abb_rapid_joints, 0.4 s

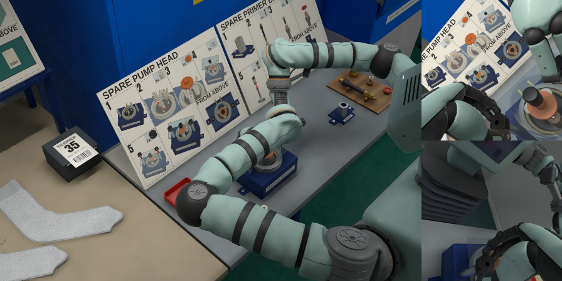R joints 89 44 -63 80 159 -109 -43, 478 -69 133, 0 0 -100, -69 73 0, 22, tips 13 22 104, 21 56 105, 4 57 106. L joints 93 47 -69 119 97 -116 133, 479 53 132, 0 0 -100, -100 -7 0, 23, tips 15 -22 105, 21 -56 105, 5 -57 105. Torso joints 228. Base. Camera -151 780 1160, 51 -48 -71, -70 -71 -3
T_ROB_R: MoveAbsJ [88.5,44.3,-62.7,80.3,159.0,-108.7,-42.5], vmax, fine, tool0;
T_ROB_R: g_MoveTo 22.5;
T_ROB_R: Set_thumb [13.2,21.5,104.5];
T_ROB_R: Set_index [21.2,56.1,105.4];
T_ROB_R: Set_middle [4.1,57.1,106.0];
T_ROB_L: MoveAbsJ [93.1,46.7,-68.7,118.8,96.7,-116.5,132.6], vmax, fine, tool0;
T_ROB_L: g_MoveTo 22.8;
T_ROB_L: Set_thumb [14.7,-21.5,104.5];
T_ROB_L: Set_index [20.6,-56.3,105.0];
T_ROB_L: Set_middle [5.2,-57.4,105.5];
Set_torso [228.1];
Set_base [0.0,0.0,0.0];

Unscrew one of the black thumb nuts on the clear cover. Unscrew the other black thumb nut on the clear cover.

T_ROB_R: MoveAbsJ [85.7,56.4,-63.1,99.9,132.9,-75.6,-12.9], vmax, fine, tool0;
T_ROB_R: g_MoveTo 36.5;
T_ROB_R: Set_thumb [13.0,14.2,104.4];
T_ROB_R: Set_index [20.3,62.7,105.4];
T_ROB_R: Set_middle [5.2,63.3,105.2];
T_ROB_L: MoveAbsJ [76.8,51.3,-51.0,118.4,91.2,-92.2,71.0], vmax, fine, tool0;
T_ROB_L: g_MoveTo 35.8;
T_ROB_L: Set_thumb [13.6,-14.4,104.5];
T_ROB_L: Set_index [19.6,-64.9,105.3];
T_ROB_L: Set_middle [5.1,-62.3,105.4];
Set_torso [227.1];
